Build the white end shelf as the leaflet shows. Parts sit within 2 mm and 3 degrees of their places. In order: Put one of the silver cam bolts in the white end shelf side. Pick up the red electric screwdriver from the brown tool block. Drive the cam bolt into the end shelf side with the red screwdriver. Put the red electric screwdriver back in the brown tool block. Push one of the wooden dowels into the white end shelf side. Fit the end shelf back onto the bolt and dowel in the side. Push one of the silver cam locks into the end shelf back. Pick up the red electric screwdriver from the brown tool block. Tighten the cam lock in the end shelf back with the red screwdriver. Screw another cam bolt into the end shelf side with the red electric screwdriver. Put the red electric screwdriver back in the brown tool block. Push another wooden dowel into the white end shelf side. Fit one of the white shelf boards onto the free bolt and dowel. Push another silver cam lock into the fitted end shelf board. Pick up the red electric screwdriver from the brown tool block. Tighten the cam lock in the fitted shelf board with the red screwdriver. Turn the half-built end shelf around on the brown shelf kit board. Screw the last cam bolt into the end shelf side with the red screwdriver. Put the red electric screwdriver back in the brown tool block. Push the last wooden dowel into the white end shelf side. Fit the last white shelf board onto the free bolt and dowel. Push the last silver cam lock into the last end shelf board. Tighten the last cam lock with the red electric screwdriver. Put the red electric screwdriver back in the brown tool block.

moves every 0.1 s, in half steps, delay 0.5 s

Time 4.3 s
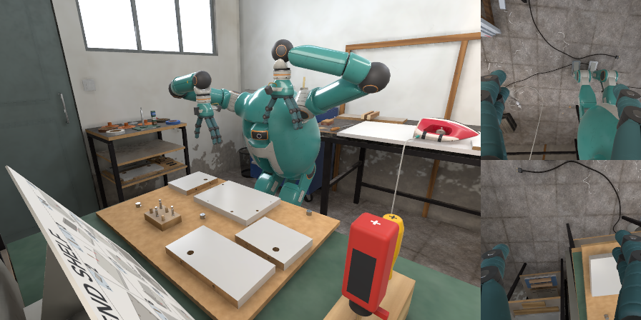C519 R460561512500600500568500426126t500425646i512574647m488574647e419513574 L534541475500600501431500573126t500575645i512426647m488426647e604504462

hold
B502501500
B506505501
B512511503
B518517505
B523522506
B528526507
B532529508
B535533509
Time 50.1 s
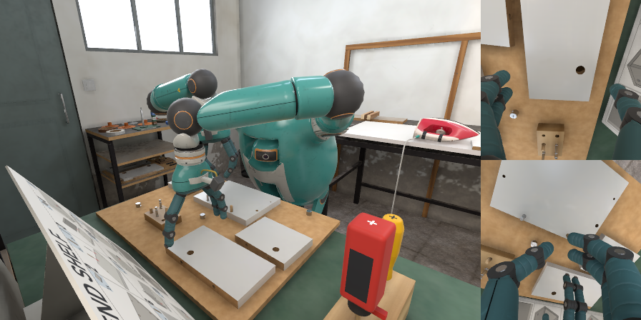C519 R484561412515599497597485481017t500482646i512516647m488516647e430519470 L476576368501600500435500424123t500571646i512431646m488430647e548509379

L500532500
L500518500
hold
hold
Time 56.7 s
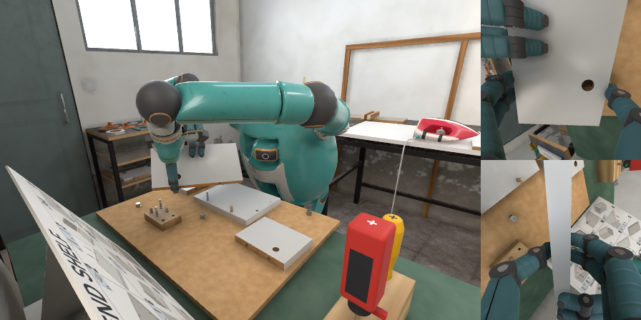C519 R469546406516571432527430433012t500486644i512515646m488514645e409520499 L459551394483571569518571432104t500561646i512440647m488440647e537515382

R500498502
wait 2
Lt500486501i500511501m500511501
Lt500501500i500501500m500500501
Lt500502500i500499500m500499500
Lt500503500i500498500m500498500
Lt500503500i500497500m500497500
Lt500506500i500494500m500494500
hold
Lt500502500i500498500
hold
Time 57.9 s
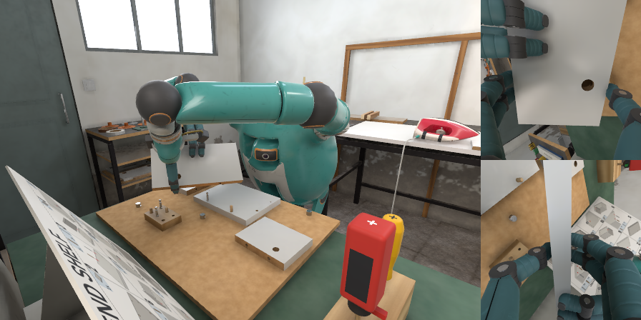C519 R469546406516571432527430433011t500486644i512515646m488515645e409520499 L459551394483571569518571432109t500564646i512438647m488438647e537515382

hold
hold
Li500499500
L504492492
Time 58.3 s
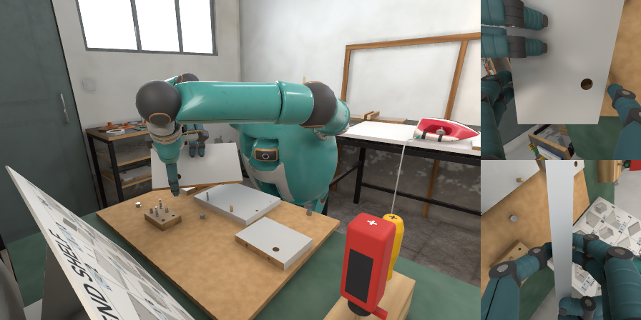C519 R469546406516572432527431433011t500486644i512515646m488515645e409520499 L459551394483571569518571431120t500569646i512433647m488432647e537515382

L507478478
L508468470
L508466468
L505474476
L501488490
L502498498
hold
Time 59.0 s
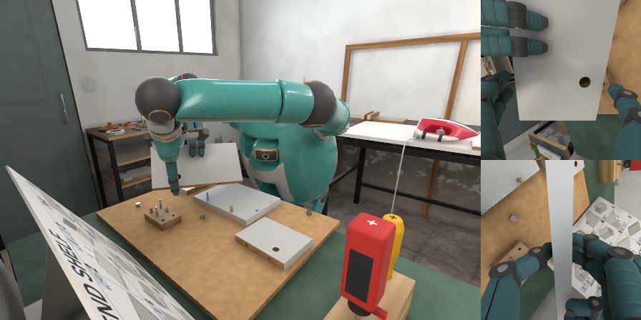C519 R469546406516572432527431433011t500486644i512515646m488515645e409520499 L460547390483571569518571431120t500569646i512431647m488432647e535514383

hold
R497504518 Lt500492500i500508500m500508500
R490510537 L500502500498500500500t500488500i500512500m500512500
R469510552e475500565 L502506504490506501500i500511500m500511500
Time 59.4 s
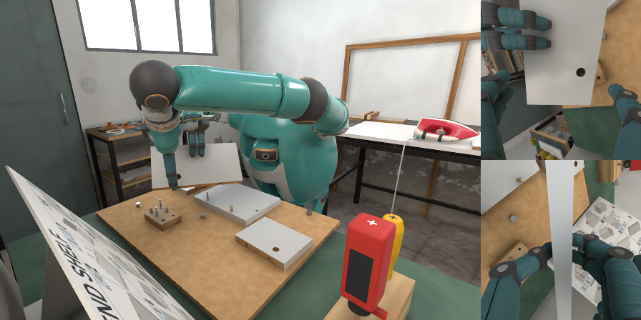C519 R469546406516572432527431433011t500486644i512515646m488515645e409520499 L460543387483571569518571431120t500569646i512431647m488432647e533513384

R449506561 L505514512480514501500t500493499i500511499m500511499
R433502564 L511528521468520502500i500511500m500511500
R427498562 L518544529460526502500t500496500i500512500m500512500
R425496560 L524558535456528502500t500494500i500512500m500512500e536470494
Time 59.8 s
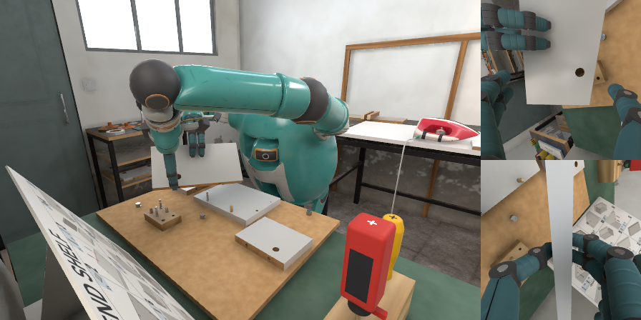C519 R469547409516572432527431433011t500486644i512515646m488515645e407521502 L461543386483571569518571431111t500564646i512436647m488436647e534513384

R425496558 L524566537456528500500t500492500i500512500m500512500e530472498
R423494556 L526574539454528500500t500491500i500512500m500512500e524474501
R423492554t500526485i500477489 L526580539456530500500t500491500i500512500m500512500
R425492552 L524586535458528500500t500491500i500512500m500512500
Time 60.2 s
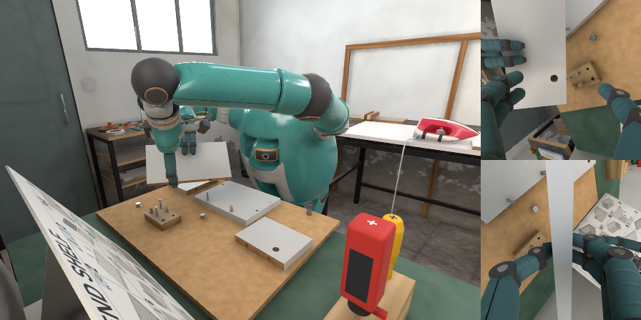C519 R455548423516571432527430433011t500486644i512515646m488515645e403521522 L463550390491584553506554416086t500555646i512452647m488452647e538509384

R430492548 L520584529462526502500t500491500i500512500m500512500
R444494537 L513570521470520502500t500488500i500512500m500512500
R461494526 L507550512480512501500t500488500i500505500m500505500
R481496513 L502526504490506501500t500488500i500505500m500505500
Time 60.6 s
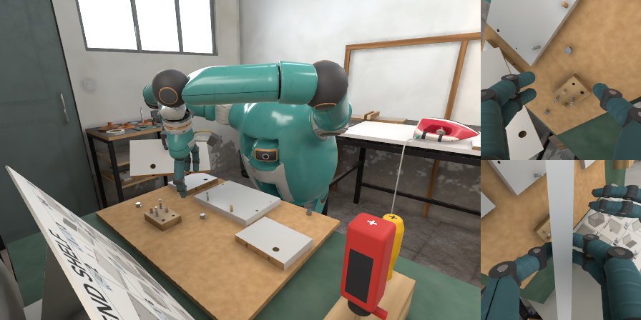C519 R441548434516571432527430433011t500486644i512515646m488515645e404520544 L468564396499596527489527404065t500546646i512464647m488465647e543503383

Lt500488500i500503500m500503500
Lt500496499i500504499m500504499
Lt500488495i500512496m500512496
Lt500497500i500502500m500501500
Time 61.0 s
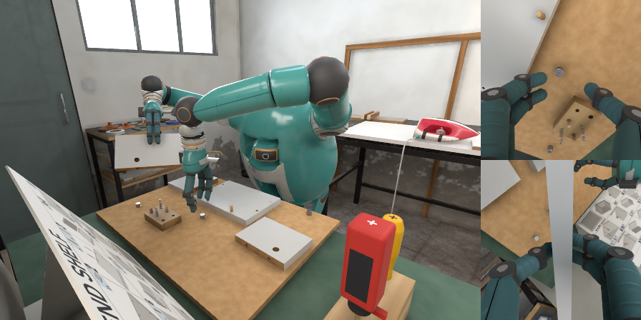C519 R427546443516571432527430433011t500486644i512515646m488515645e407518556 L471580401500600502472502404038t500534646i512478647m488479647e541503384

Lt500490497i500506498m500506498
Lt500502502i500495502m500495502
hold
hold
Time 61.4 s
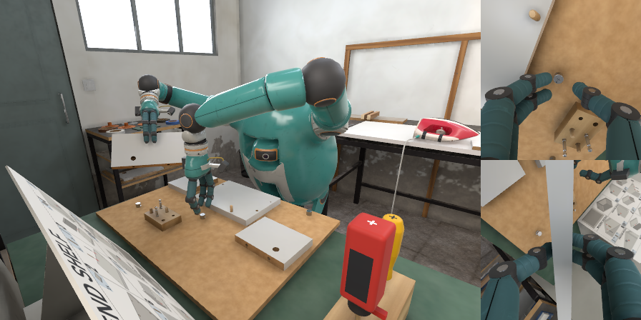C519 R426546444516572432527431433011t500486644i512515646m488515645e408518557 L472582401500600500471500404019t500521644i512485646m488485646e541503384

Lt500501501
hold
hold
hold
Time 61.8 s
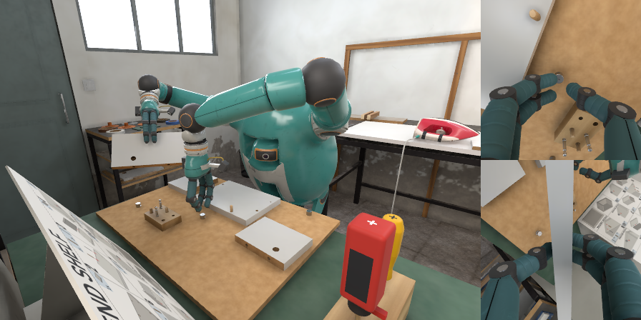C519 R426546444516572432527431433011t500486644i512515646m488515645e408518557 L472582401500600500471500404016t500517644i512485646m488485646e541503384

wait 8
L500516500
L500530502500502500500
L502534502
L502526500
L500514500
hold
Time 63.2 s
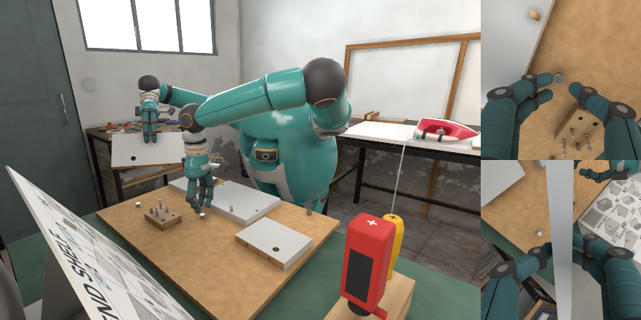C519 R426546444516572432527431433011t500486644i512515646m488515645e408518557 L471583401500600500471500404019t500518645i512483647m488483647e541504384

hold
hold
Lt500495500i500505500m500505500
hold
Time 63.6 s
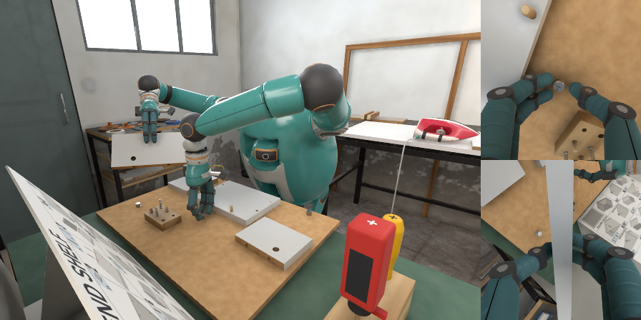C519 R426546444516572432527431433011t500486644i512515646m488515645e408518557 L472588401500600500470500405019t500518645i512483647m488483647e540507383

Lt500495500i500505500m500505500
Lt500495500i500505500m500505500
Lt500495500i500505500m500505500
Lt500497500i500506500m500505500
Lt500498499i500502499m500502499
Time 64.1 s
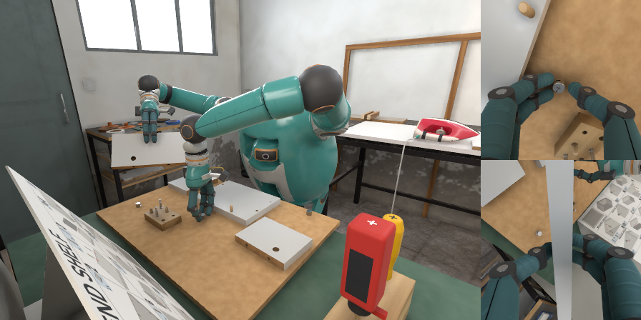C519 R426546444516572432527431433011t500486644i512515646m488515645e408518557 L472589401500600500470500405012t500515645i512486647m488486647e540507383

Lt500495498i500502498m500504498
hold
Lt500494498i500503499m500505498
hold
